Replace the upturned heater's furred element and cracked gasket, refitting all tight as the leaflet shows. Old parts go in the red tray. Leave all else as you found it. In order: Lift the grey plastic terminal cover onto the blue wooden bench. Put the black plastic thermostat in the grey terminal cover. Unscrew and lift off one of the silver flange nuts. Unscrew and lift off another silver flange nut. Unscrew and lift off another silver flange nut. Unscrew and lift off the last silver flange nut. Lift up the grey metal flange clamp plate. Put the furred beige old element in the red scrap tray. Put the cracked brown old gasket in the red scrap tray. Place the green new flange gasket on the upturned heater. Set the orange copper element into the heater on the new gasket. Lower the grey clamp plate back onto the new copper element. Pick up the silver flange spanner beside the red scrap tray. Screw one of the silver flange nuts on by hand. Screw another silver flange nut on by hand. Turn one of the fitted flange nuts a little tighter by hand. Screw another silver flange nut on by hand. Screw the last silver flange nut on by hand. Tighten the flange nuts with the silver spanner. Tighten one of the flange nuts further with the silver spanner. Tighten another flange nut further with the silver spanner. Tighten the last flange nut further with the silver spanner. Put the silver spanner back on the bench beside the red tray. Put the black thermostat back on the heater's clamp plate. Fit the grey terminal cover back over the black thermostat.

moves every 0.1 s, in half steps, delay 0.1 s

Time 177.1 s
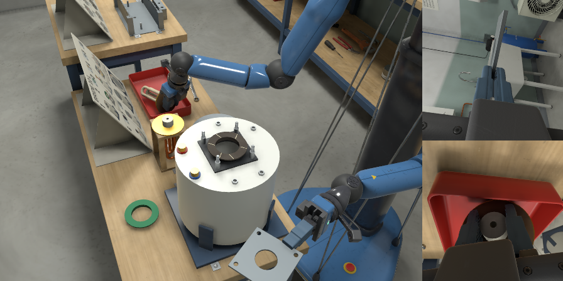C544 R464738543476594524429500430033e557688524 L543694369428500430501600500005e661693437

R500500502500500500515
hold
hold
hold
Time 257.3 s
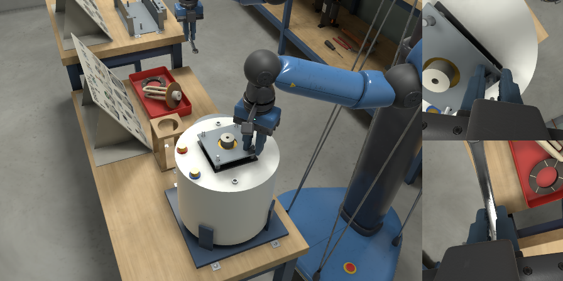C544 R481694587501600500403501475013e549627546 L527675424500600500592500460021e606630429

L500500500500388500500
L500500500500388498500
L502500500500388498500
L502500500498388500500
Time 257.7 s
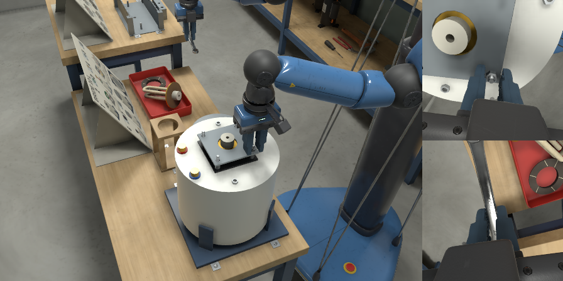C544 R481694587500600500403501475013e549627546 L527675424501600500590499544021e605630429

L500500500498386500500
L500498500500386500500
L502500500500388500500
L502500500500388500500
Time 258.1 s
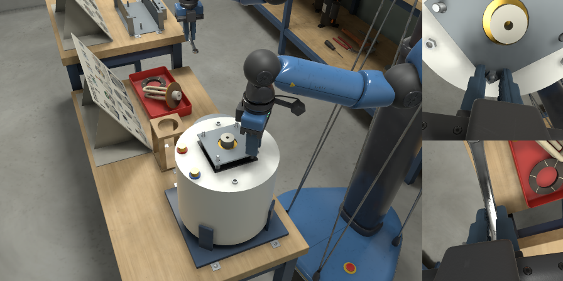C544 R481694587500600500403501475013e549627546 L527675424500600500523500597021e606630429

L500500500500388500500
L500500500500388500500
L500498500500388500500
L500500500500386500500
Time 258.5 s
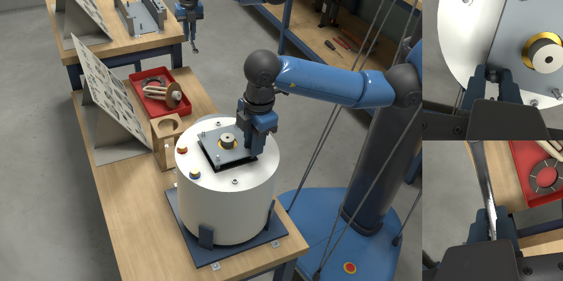C544 R481694587500600500403501475013e549627546 L527675424500600500441500581021e606630429

L500500500500388500500
L500500500500388500500
L500500500498388500500
L502498500498386500500
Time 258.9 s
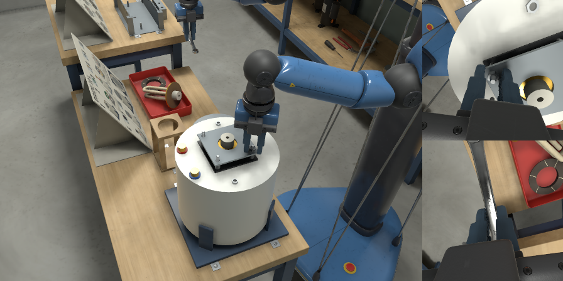C544 R481694587500600500403501475013e549627546 L527675424500600500400500507021e606630429

L502500500500386500500
L500500498500396500479
L500500498500436500500
L500500500500476500500
